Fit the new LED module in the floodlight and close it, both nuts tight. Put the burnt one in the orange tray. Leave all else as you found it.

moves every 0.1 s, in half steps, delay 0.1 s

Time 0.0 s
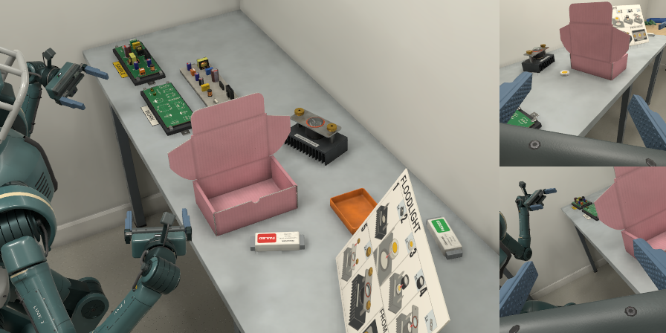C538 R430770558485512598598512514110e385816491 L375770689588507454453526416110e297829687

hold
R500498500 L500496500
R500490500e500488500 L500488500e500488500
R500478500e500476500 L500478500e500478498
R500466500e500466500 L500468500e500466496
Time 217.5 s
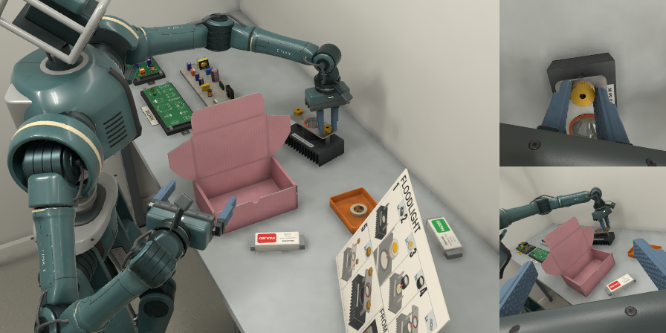C538 R463720514531512594594512467110e394766475 L534795662500600499401500483027e464730688

L500500502500606496500e502488502
L500500502500568498500
hold
hold
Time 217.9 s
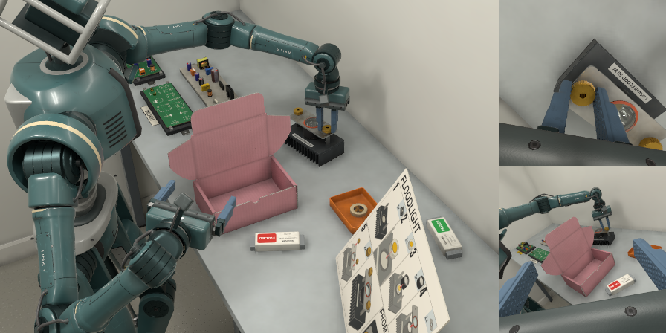C538 R463720514531512594594512467110e394766475 L534795662500600499409500542027e464728688

hold
L500500502502548498500
L500500502502586498500
L500500500500566498500
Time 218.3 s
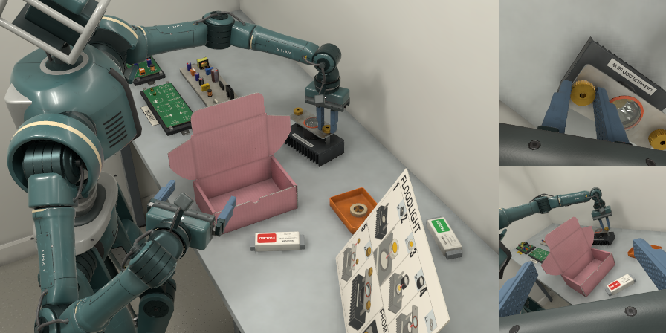C538 R463720514531512594594512467110e394766475 L534795662500600500421500561026e464728688

L498500500500528498500
hold
hold
L498500500500550500500
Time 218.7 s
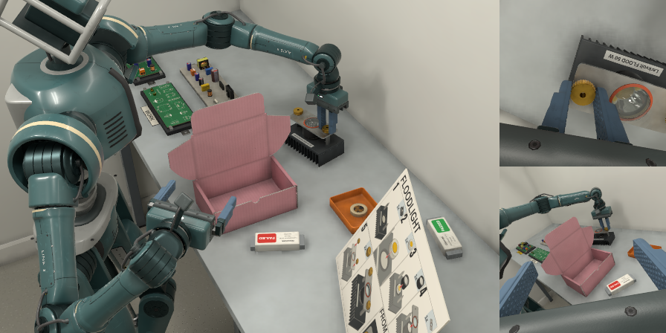C538 R463720514531512594594512467110e394766475 L534795662500600500434500575027e464728688

L498500500500588498500
L500500500500568498500
L500500502500528500500
hold
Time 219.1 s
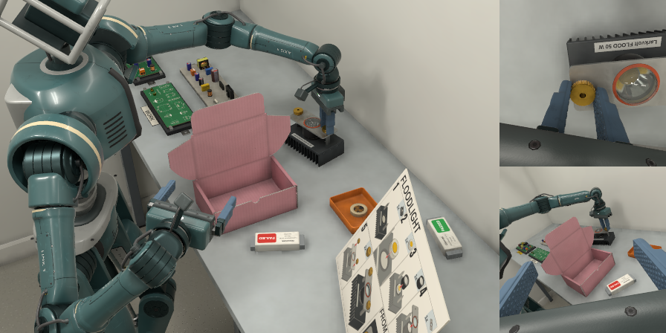C538 R463720514531512594594512467110e394766475 L534795662500600500470500595027e464728688

hold
L500500500500546498500
L500500500500584498500
L498500500498568498500
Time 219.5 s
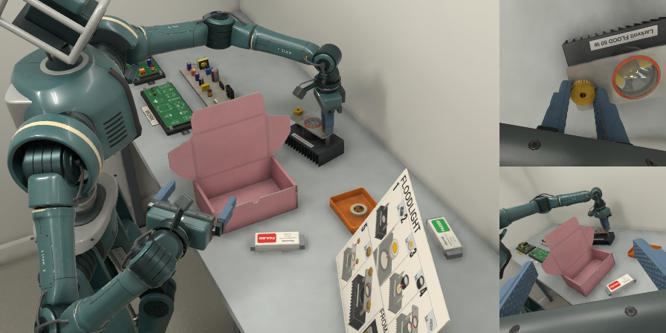C538 R463720514531512594594512467110e394766475 L534795662500600500491500600027e464728688

hold
L500500502500506500500
L500500502500502500500
hold
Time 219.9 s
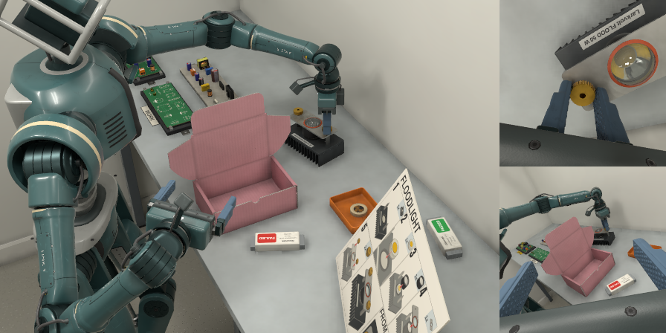C538 R463720514531512594594512467110e394766475 L534795662499600500511500599027e464728688

L500500502500502500515
hold
hold
hold
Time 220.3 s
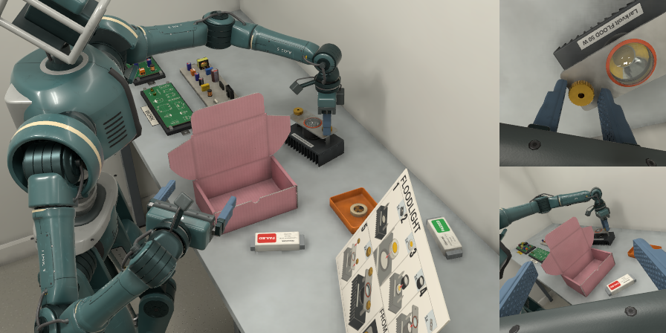C538 R463720514531512594594512467110e394766475 L534795662499600500512500599041e464728688

L500500498
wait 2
L500478500
L498454504500494498500
L488438523501466494500
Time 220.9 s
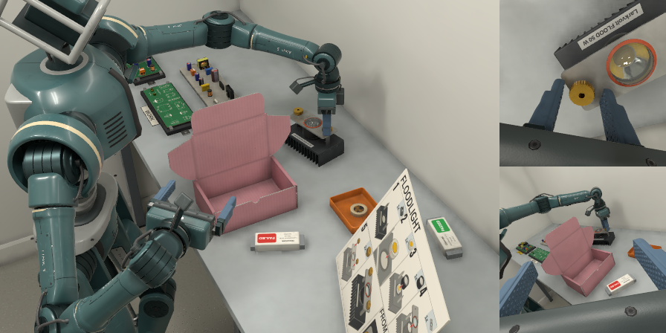C538 R463720514531512594594512467110e394766475 L534795662499600500512500599042e464727688

L476436545505436489500
L470444559505418485500
L466454564500410484500
L464462566498408482500
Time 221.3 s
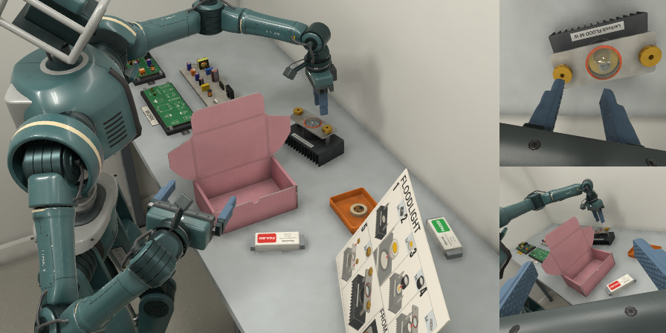C538 R463720514531512594594512467110e394766475 L530781670507600504473498596042e457721699

L466466568496406480500
L466470566494408477500
L466472566492408477500
L464474566488408475500
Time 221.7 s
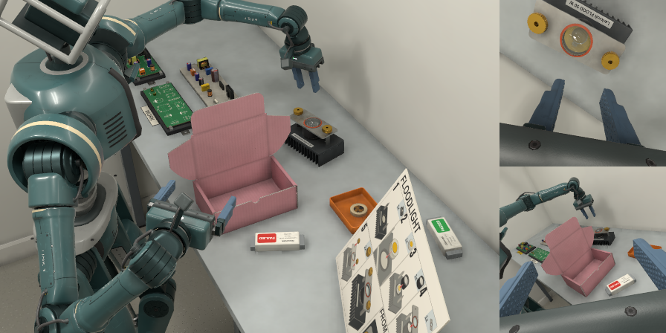C538 R463720514531512594594512467110e394766475 L522773684519598509419510558042e443719711

L466474566485410473500
L466480566483412472500
L468488563481416472500
L473504553482432476500
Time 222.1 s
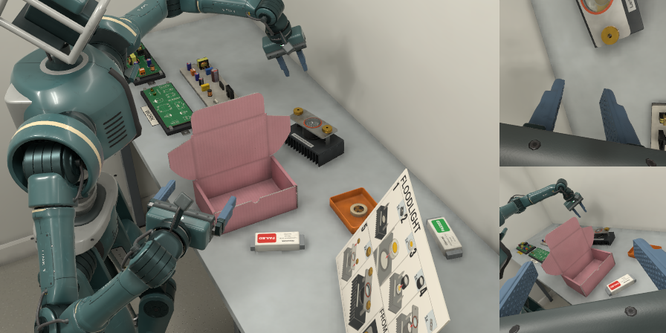C538 R463720514531512594594512467110e394766475 L515768698531594516405532496042e428718719

L480518538486450481500
L490516519493474491500
hold
L500500500500498500500
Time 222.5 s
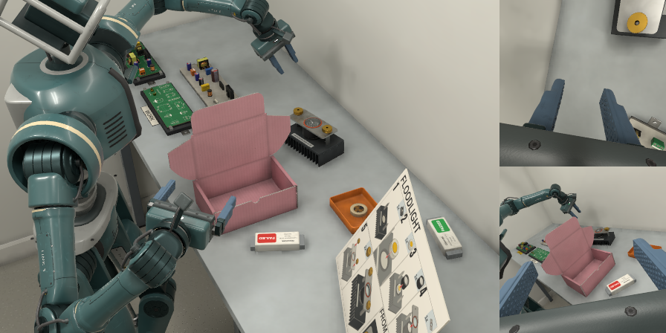C538 R463720514531512594594512467110e394766475 L511770707538590520420543458042e419717722

hold
hold
hold
hold
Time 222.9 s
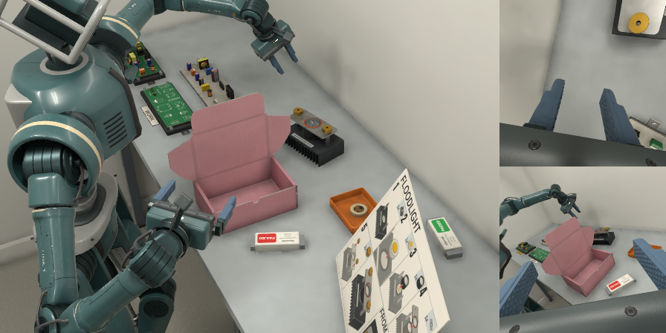C538 R463720514531512594594512467110e394766475 L511770707538590520420543457042e419717722

hold
hold
hold
hold
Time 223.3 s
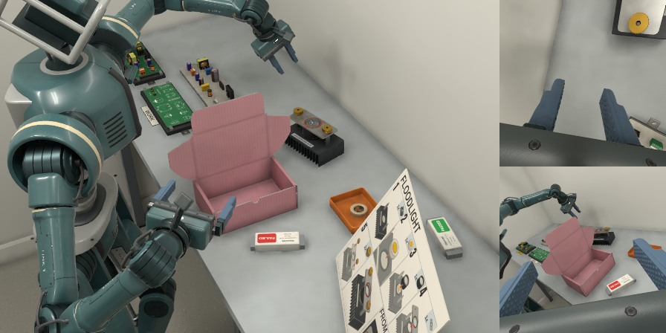C538 R463720514531512594594512467110e394766475 L511770707538590520420543457042e419717722

hold
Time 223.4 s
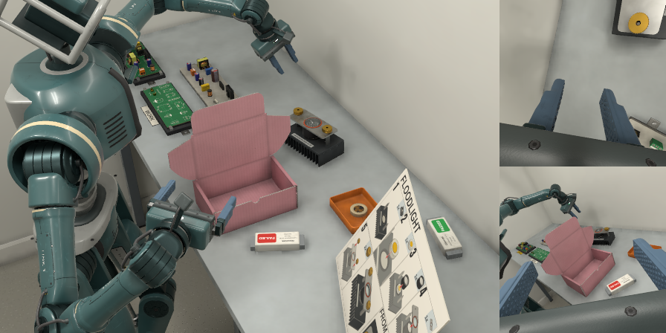C538 R463720514531512594594512467110e394766475 L511770707538590520420543457042e419717722

hold
hold
hold
hold
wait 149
done
